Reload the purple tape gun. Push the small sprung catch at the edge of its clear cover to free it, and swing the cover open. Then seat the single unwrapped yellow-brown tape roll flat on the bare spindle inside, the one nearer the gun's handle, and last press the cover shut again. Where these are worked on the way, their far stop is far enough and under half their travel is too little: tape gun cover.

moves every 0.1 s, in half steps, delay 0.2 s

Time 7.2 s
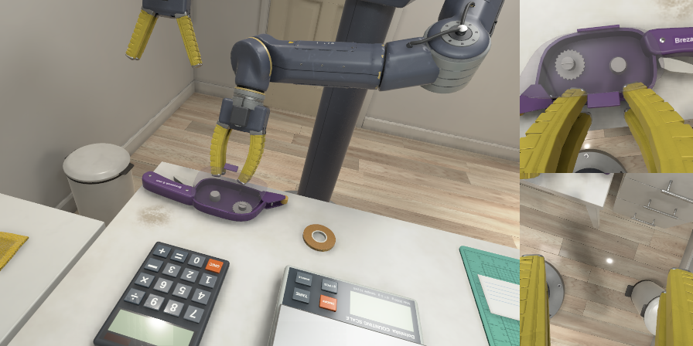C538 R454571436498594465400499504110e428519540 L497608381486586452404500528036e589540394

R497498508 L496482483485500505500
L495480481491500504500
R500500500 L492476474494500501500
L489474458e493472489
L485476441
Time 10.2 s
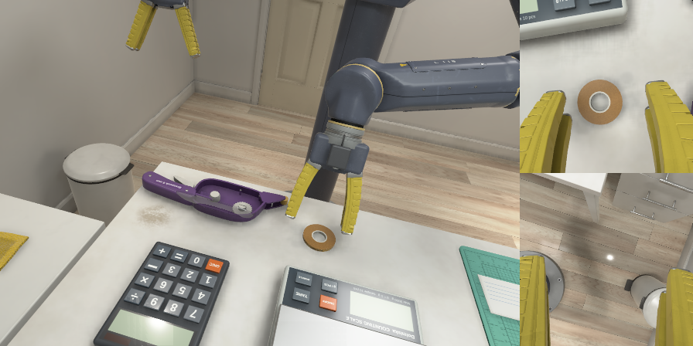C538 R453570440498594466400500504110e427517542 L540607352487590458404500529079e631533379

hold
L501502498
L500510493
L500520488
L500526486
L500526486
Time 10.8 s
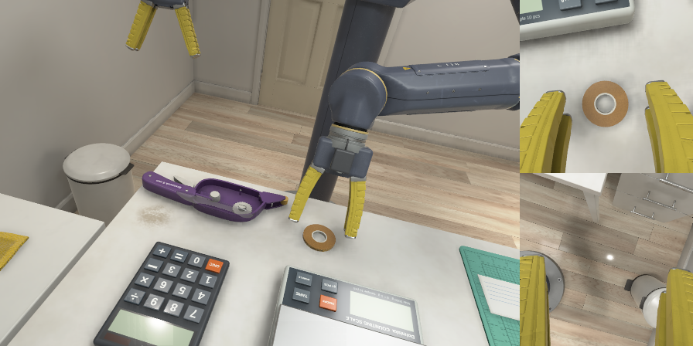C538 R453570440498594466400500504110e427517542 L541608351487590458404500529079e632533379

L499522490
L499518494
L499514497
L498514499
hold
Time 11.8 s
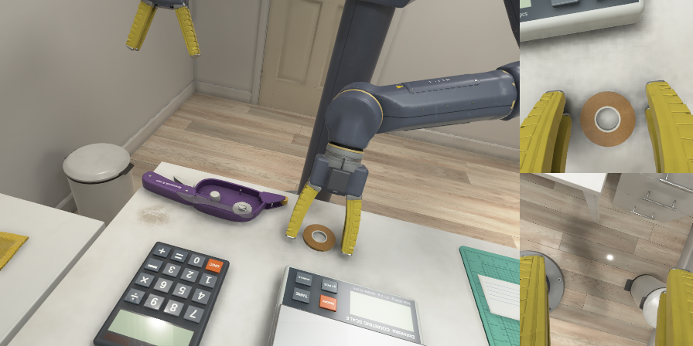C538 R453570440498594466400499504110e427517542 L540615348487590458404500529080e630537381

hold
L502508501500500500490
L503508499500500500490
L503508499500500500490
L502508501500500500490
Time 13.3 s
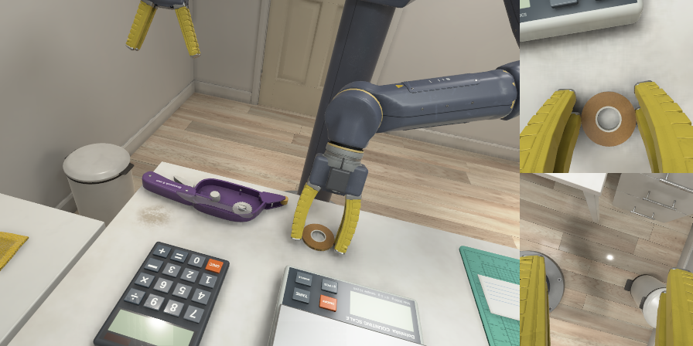C538 R453570440498594466400500504110e427517542 L540614349487590459404500529059e630536381

L443436547502500508500e470476491
L425462560506500513500
L410488562505500515500
L401502554504500512500
L394510543502500508500
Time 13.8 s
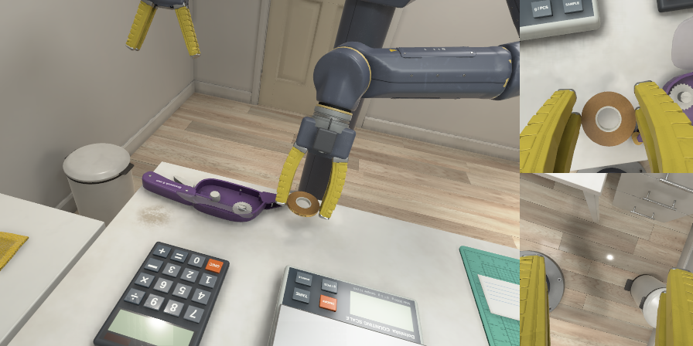C538 R453570440498594466400499504110e427517542 L529601358482590460404494529059e624532379

L391510532
L393508525e395502534
L401508523
L421504517
L448504512
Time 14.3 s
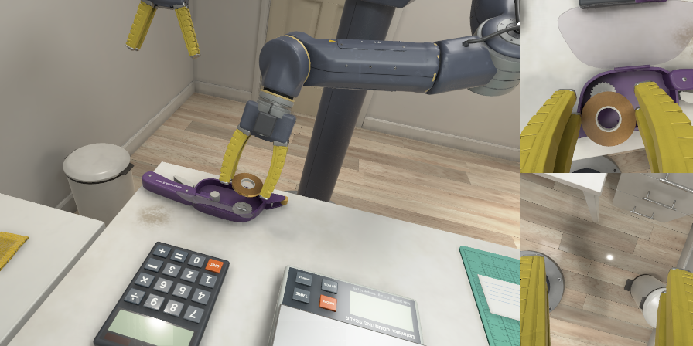C538 R453570440498594466400499504110e427517542 L503602368477589461405488528059e601536386

L474502505
hold
hold
hold
L498510492
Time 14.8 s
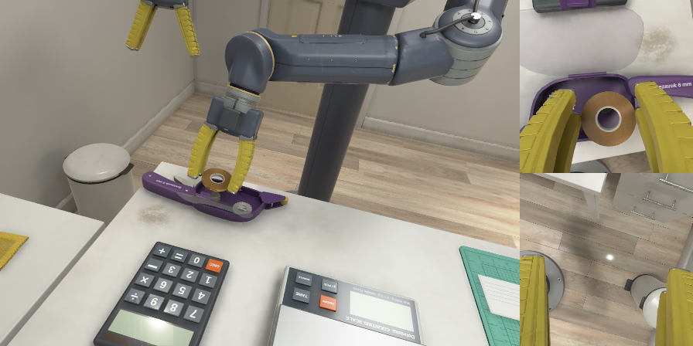C538 R453570440498594466400499504110e427517542 L490603371477589461405488529059e589536392

L497520486
L497524486500498500500
L498522492
L498518496
L498516499
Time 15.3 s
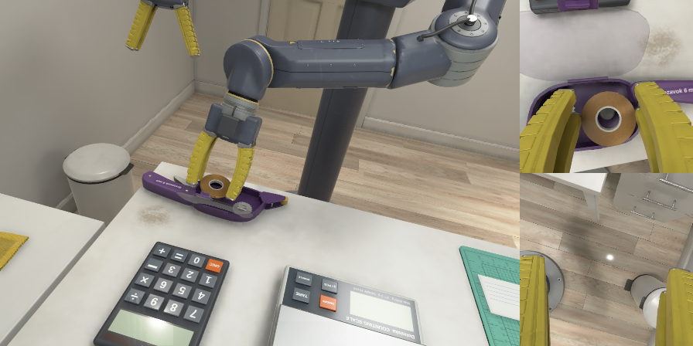C538 R453570440498594466400499504110e427517542 L490607369477589461405488528059e588537393

L498514499
L500512500
L500508500
L500504500500500500510
L500502500500500500507
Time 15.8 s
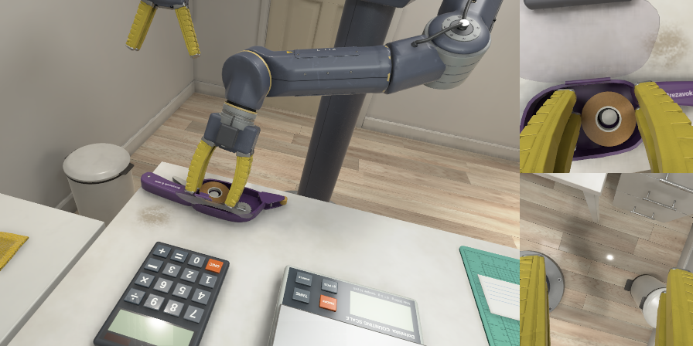C538 R453570440498594466400500504110e427517542 L489611368477589461405488528059e587539394

hold
hold
hold
hold
L502498501
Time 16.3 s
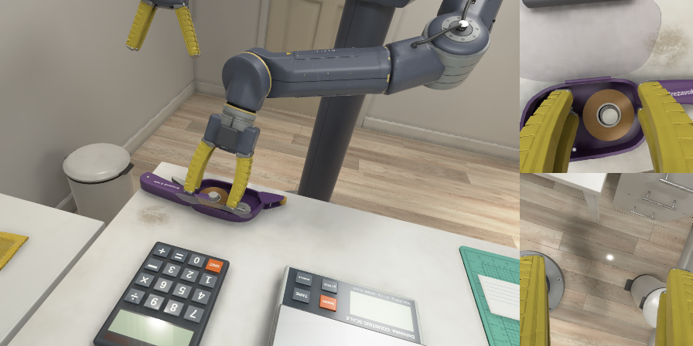C538 R453570440498594466400500504110e427517542 L489611368477589461405487528066e587539394

L501486503
L502472504499500497495
L507456507498500492500e495470485
L515448507495500485500
L515452507494500482500
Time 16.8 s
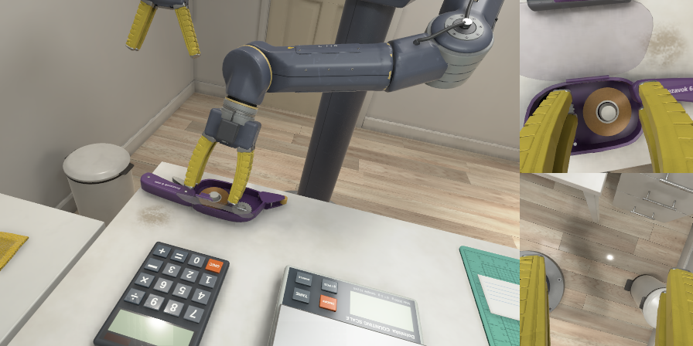C538 R453570440498594466400500504110e427517542 L490606369479589460405490528068e587536393

L515466507496500483500
hold
L502494501
hold
hold
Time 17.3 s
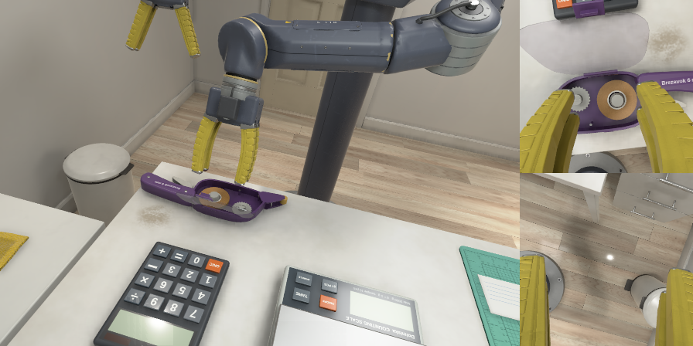C538 R453570440498594466400500504110e427517542 L493598370487590458404500528063e585531391

L497490486500500500479
L493478470497498501500
L487460445494498501500
L485448429494498501500
L482438416493498503500
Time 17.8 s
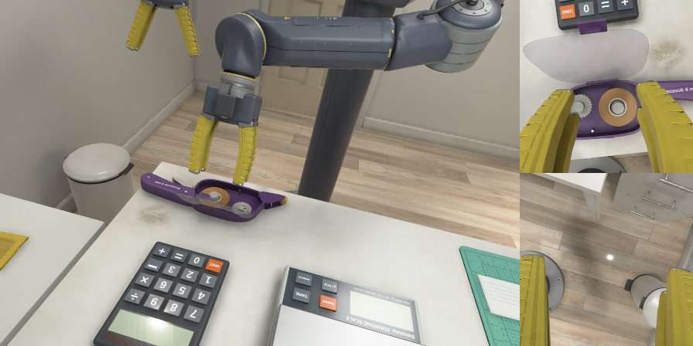C538 R453570440498594466400499504110e427517542 L491594365488589456404500528057e584529391

L480444417493500503500
L483478433494500501500
L486510447
L490534466497500501500
L495536478
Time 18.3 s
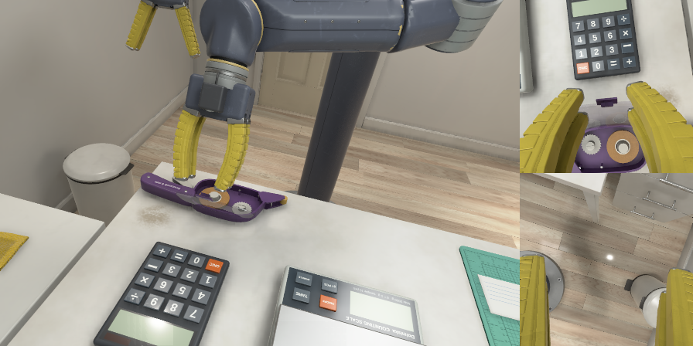C538 R453570440498594466400499504110e427517542 L487586346487587453404500527044e578522391

L497534486
L497526489
L497514493
hold
hold
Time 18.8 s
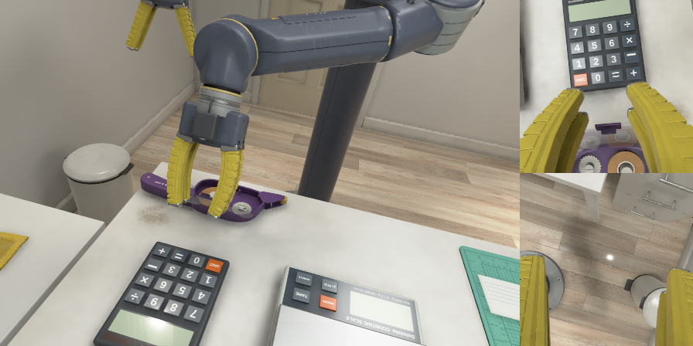C538 R453570440498594466400499504110e427517542 L486593342487587452404500527044e575525394

L500500500499500502477
hold
L500502500500500500500
L500500500
hold
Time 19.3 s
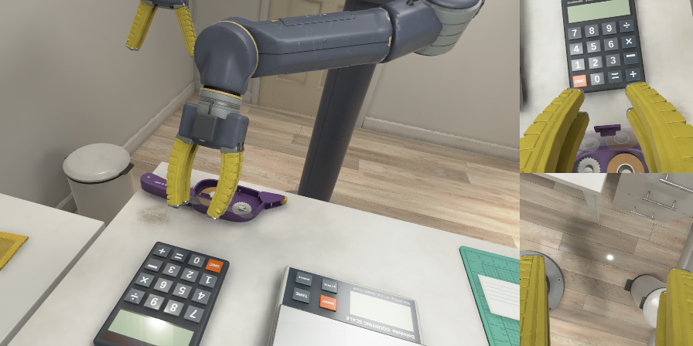C538 R453570440498594466400500504110e427517542 L486593342486586452404500527038e575525395

hold
hold
L501496506506500499500
L503492514509500496500
L506490518512500496500e499486494
L505490519514500497511
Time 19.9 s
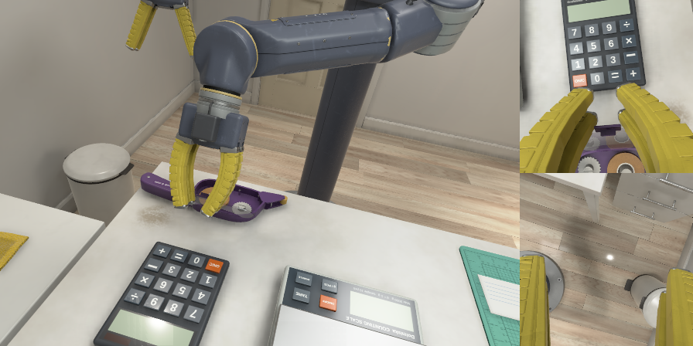C538 R453570440498594466400500504110e427517542 L486592343487588454404500527023e575524394

L506490520517498496500
L507492523518500494500
L507494528518500494500
L507496530519500495500
L508498529517500496500
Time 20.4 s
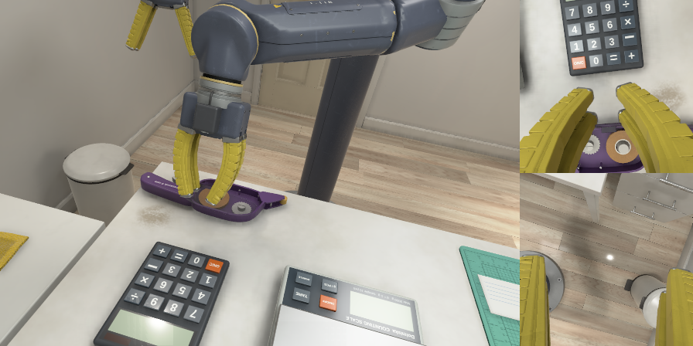C538 R453570440498594466400500504110e427517542 L488590348490593466404500527027e575522394

L509500524511500497500
L511502532
L514504546
L516514557501500498500
L518524563
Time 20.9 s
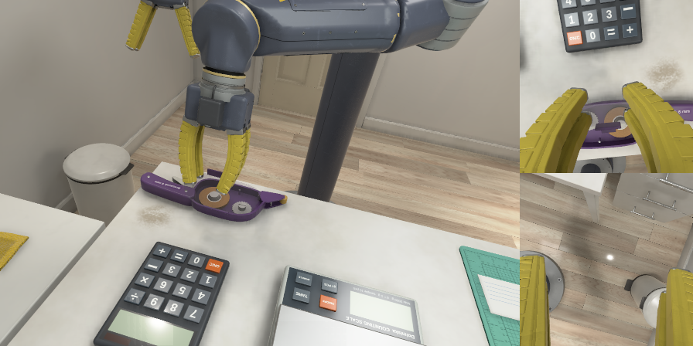C538 R453570440498594466400500504110e427517542 L489589355492596475404499527036e577523393

L516536562
L516546554
L511556542e510528506
L510560534
L505550522
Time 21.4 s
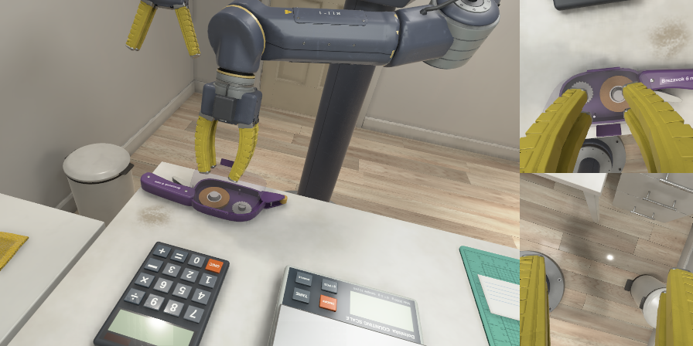C538 R453570440498594466400500504110e427517542 L494598371493597475404500527036e584531392

L503540511
L501526503
L501518503
L500512500
L500512500
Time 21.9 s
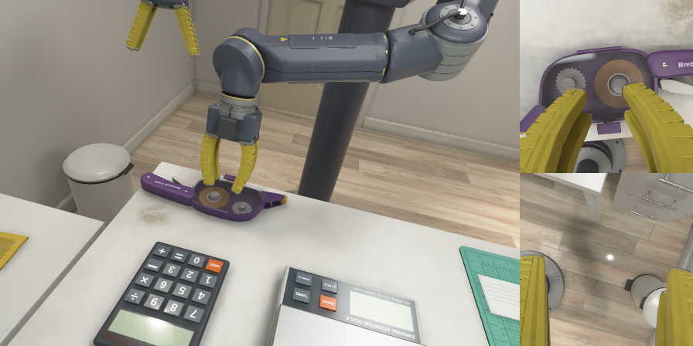C538 R453570440498594466400500504110e427517542 L495608375493597475404500527036e584535394

L500510500
hold
hold
L501496503
L503484507
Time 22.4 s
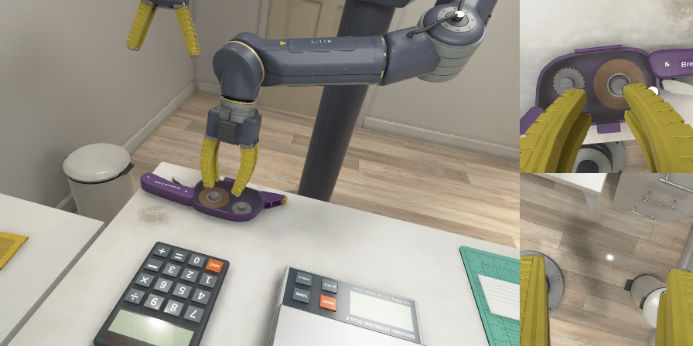C538 R453570440498594466400499504110e427517542 L495609375493597475404500527036e584536395

L506466518
L509454531500500500540
L513450548500500500540
L518452563500500500540
L519454568500500500540
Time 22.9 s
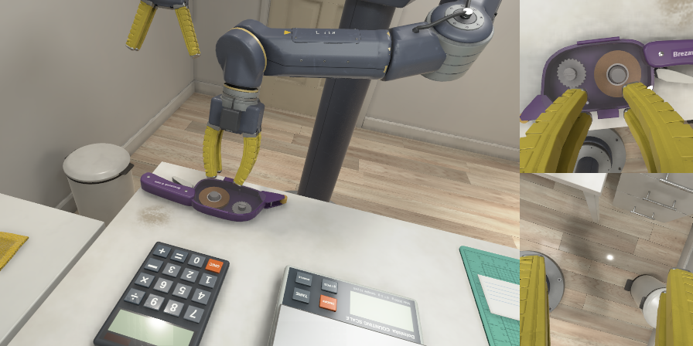C538 R453570440498594466400500504110e427517542 L496602380493597475404500527036e587533392

L518460563501500498540
L514470546501500498540
L509480531501500498538
L505490515
L501498506
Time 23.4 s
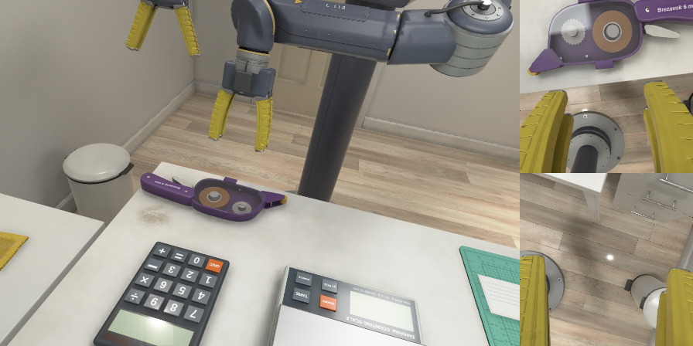C538 R453570440498594466400500504110e427517542 L500592394492596474404499527084e589530389

hold
hold
hold
hold
hold
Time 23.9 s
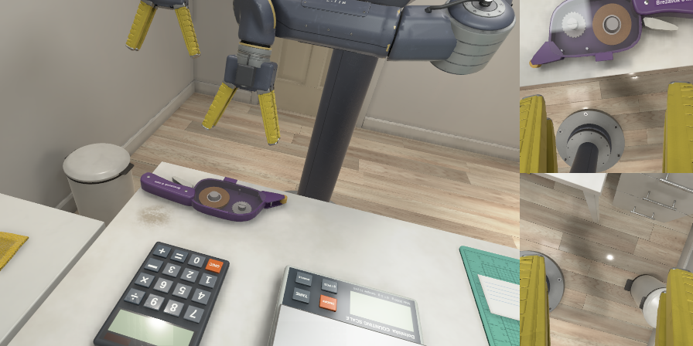C538 R453570440498594466400500504110e427517542 L501592395493597475404500527110e588529389

hold
hold
hold
hold
hold
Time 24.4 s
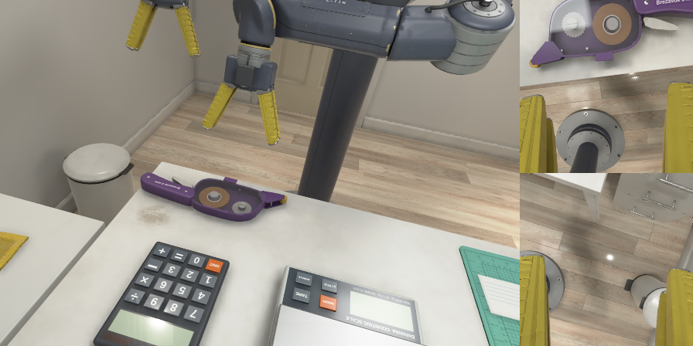C538 R453570440498594466400500504110e427517542 L501592395493597475404500527110e588529389

hold
hold
hold
hold
hold
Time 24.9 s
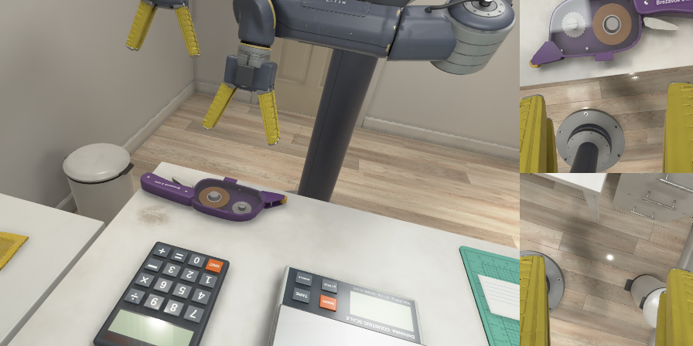C538 R453570440498594466400500504110e427517542 L501592395493597475404500527110e588529389

done
